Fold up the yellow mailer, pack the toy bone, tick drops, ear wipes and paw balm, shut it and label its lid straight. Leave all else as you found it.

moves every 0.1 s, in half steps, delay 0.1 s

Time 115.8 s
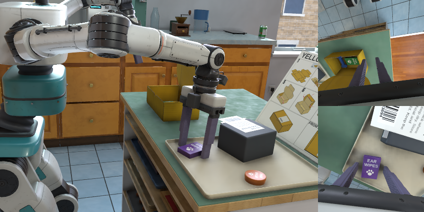C518 R531607472492599493563500422081e476524435 L484573602530594483478524594030e412514667

R500500500500500500495
R500500500500500500495
R500500500500500500495
R500500500500500500495
R500500500500500500495
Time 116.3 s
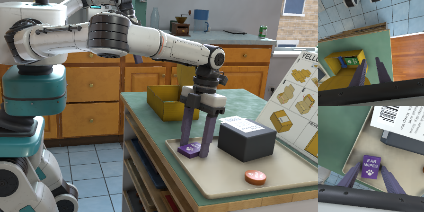C518 R531607472492599493563500422068e476524435 L484573602530594483478524594030e412514667

R500500500500500500495
R500500500500500500497
R500500500500500500495
hold
R500500500500500500495
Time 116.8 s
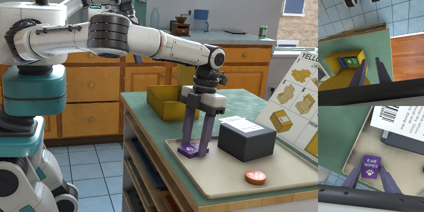C518 R531607472492599493563500422056e476524435 L484573602530594483478524594030e412514667

hold
R500500500500500500495
hold
R500500500500500500495
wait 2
R500462500
R500426500
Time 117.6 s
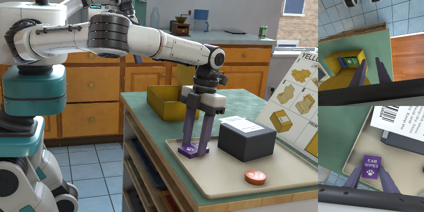C518 R531607472491599493563500422051e476524435 L484573602530594483478524594030e412514667

R500410502
R498416502500498500500e493464505
R496430515500486500500
R492446531498472502500
R490470554498456502500
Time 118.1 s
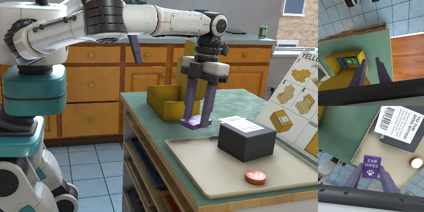C518 R530585474493599493568500427051e474517435 L484573602530594483478524594030e412514667

R486490571500442500500
R481500579500434500500
R481502581500430502500
R481504581502430502500
R481504581502430500500e518492540
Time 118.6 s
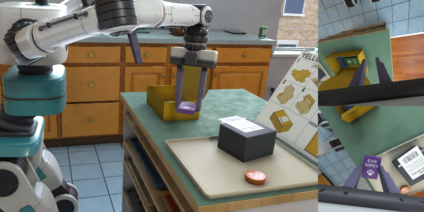C518 R526583494497599489597500476051e479514443 L484573602530594483478524594030e412514667

R481502581502430500500e516490542
R484502583502430502500e519496546
R486504583500430502500e519500548
R488504583500430500500e518500552
R490502584502432500500e516502552
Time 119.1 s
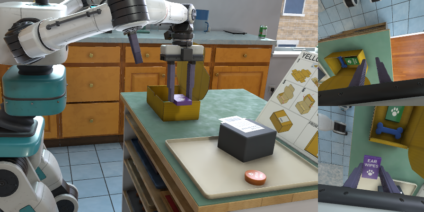C518 R522584516504599490591501542051e484512456 L484573602530594483478524594030e412514667

R494502586502432500500e516504554
R494502586502430500500e514504559
R494504586500430500500
R494504586500430500500
R494502586502430500500
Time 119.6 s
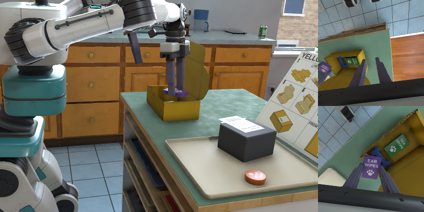C518 R520585540509599494546501589051e488514471 L484573602530594483478524594030e412514667

R494502586502430500500
R494504586502430500500
R492502586500430500500
R493502580500434500500
R495502549502458500500
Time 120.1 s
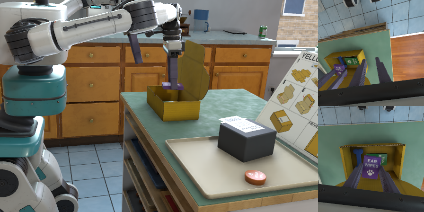C518 R518585563509600501482501598051e489518489 L484573602530594483478524594030e412514667

hold
hold
hold
hold
hold
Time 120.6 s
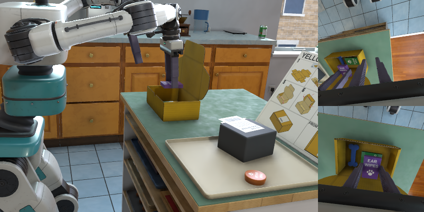C518 R518585567509600503470500595051e489519493 L484573602530594483478524594030e412514667

R502532500
R502564500
R500576500
R500566500
R498550500
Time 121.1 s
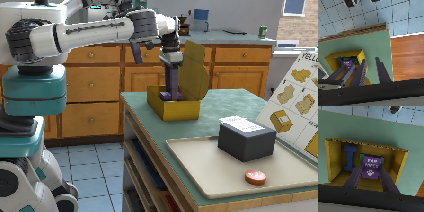C518 R518598567509600503470500595051e490524493 L484573602530594483478524594030e412514667

R500532500
R500516500
hold
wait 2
R500502500500500500490
hold
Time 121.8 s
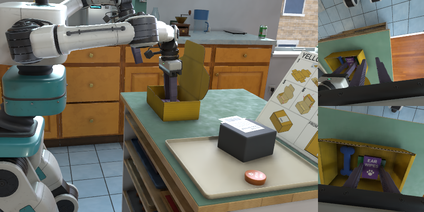C518 R518604567510599503470500595051e491528493 L484573602530594483478524594030e412514667

R500502500500500500512
R500500500
R500482500498500502514e496484503
R500450500
R499426496500500500500
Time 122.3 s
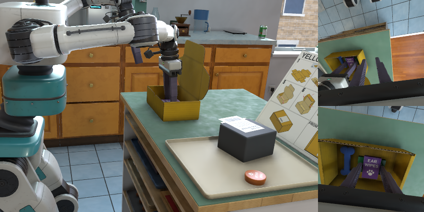C518 R518603567510599503470500595065e490527494 L484573602530594483478524594030e412514667

R500422488500502500500
R503436465500506500500
R505456437500514498500
R508474412500520498503
R510482398500522498500
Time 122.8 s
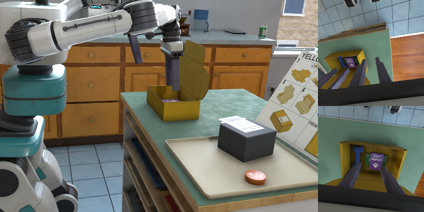C518 R518585560511599502475500597065e489518486 L484573602530594483478524594030e412514667

R509486394500522498504
R509488394500522500500e482488406
R513490393498522500505
R517490394498522498500
R523492396498524498500
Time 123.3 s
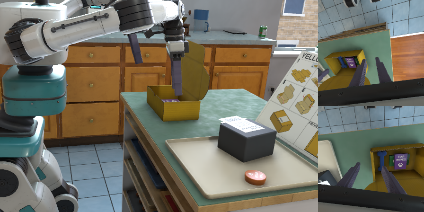C518 R521581531513599501496500600070e486515460 L484573602530594483478524594030e412514667

R528496399500524498500
R534498400498522498503
R538498402498522498500
R545500403498524498500e478506459
R549504404498524498500e479506465
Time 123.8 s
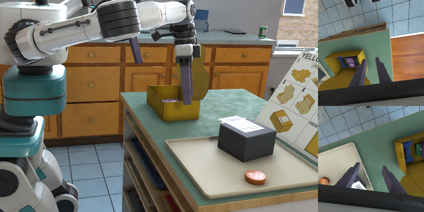C518 R529580503515599497517500598073e479518442 L484573602530594483478524594030e412514667

R551504406498522498500e484508472
R555506405498522498500
R557506407497524496504
R555506407497524496500
R555506407497522496505
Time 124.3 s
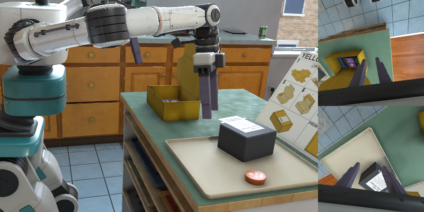C518 R544581477515599493539501592073e475520435 L484573602530594483478524594030e412514667

R555506407497522496500
R555506407499524496500
R557504407499524496500
R557506407497522496503
R556506411497522496500
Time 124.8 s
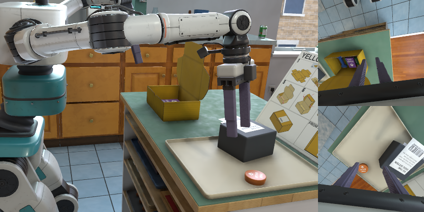C518 R558583452515598489558500581078e477523436 L484573602530594483478524594030e412514667

R545504431497518496500
R523500466
hold
hold
R502500502
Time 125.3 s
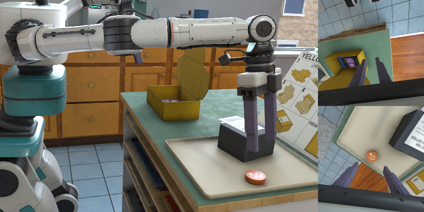C518 R567584437515598486567500574081e482525444 L484573602530594483478524594030e412514667

hold
R500514502
R498542502
R498564500
R500570500
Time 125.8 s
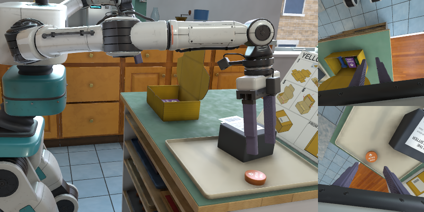C518 R567588437515598486567500574081e482527443 L484573602530594483478524594030e412514667

R500564500
R498554500e501518496
R500542500e504510501
R500532500
R500522500
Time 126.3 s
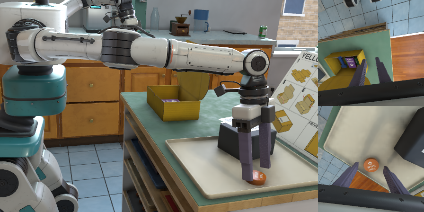C518 R567604437515598486567501574081e482533441 L484573602530594483478524594030e412514667

hold
R500502500
R500500502500500500495
R500500500
hold
hold
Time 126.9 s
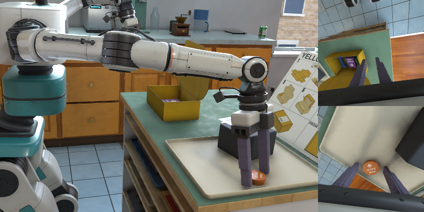C518 R567607437515598486567500574081e482534441 L484573602530594483478524594030e412514667

hold
R500500500500500500495
hold
R500500500500500500495
hold
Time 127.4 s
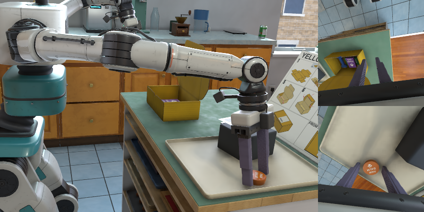C518 R567607437515598486567500574066e482534441 L484573602530594483478524594030e412514667

R500500500500500500495
hold
hold
R500500500500500500495
hold
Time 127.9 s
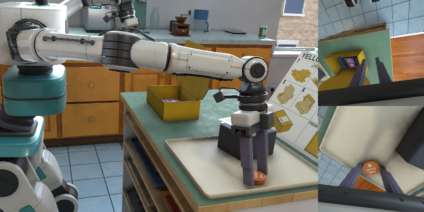C518 R567607437515598486567500574056e482534441 L484573602530594483478524594030e412514667

R500500500500500500495
hold
R500500500500500500495
hold
R500500500500500500495
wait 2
R500460500
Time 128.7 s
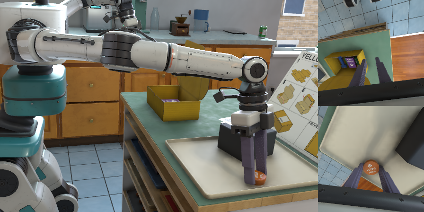C518 R567607437515598486567500574050e482534441 L484573602530594483478524594030e412514667

R500422502
R499406504
R497414507 L500500500
R487432522500494500500
R474452544500488500500
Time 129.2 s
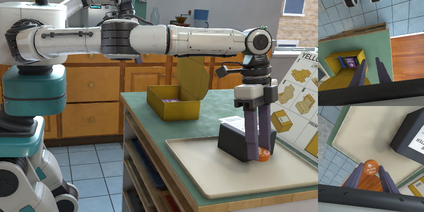C518 R567589438515598486567500574050e481526442 L484573602530594483478524594030e412514667

R459474566500484500500
R449490584500480502500
R445500593500476502500
R443504597500476502500
R441504597502476502500e491490491
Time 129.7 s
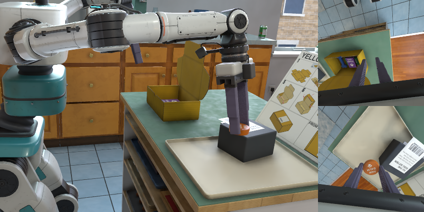C518 R556582457518598488554501584050e475522434 L484573602530594483478524594030e412514667

R442502599502476502500
R442504599502476502500
R442504599500476502500
R442504599501476504500
R443504599502476502500
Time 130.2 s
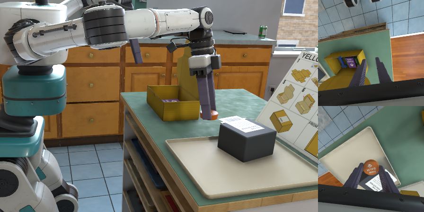C518 R540583483520598492534501594050e475520434 L484573602530594483478524594030e412514667

R448502600502476502500e519488534
R452502602500476502500e523482545
R458502603500476502500e526484555
R464504604502476500500e527488559
R471504605502476500500
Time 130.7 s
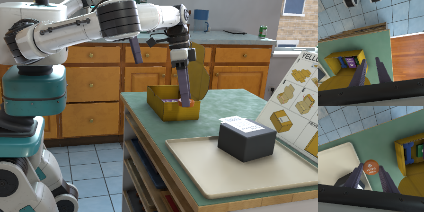C518 R526583511520598496512501599050e481517445 L484573602530594483478524594030e412514667

R475502609502476500500
R479502610500476502500
R486504611500476500500
R490502613502476500500
R492502612502476500500
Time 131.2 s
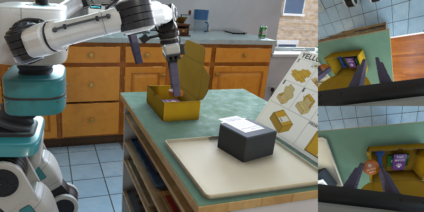C518 R520584540520598501489501599050e488515467 L484573602530594483478524594030e412514667

R492502612502476500500e501500595
R491502606502476498500
R495500565502486498500
R499500522
hold
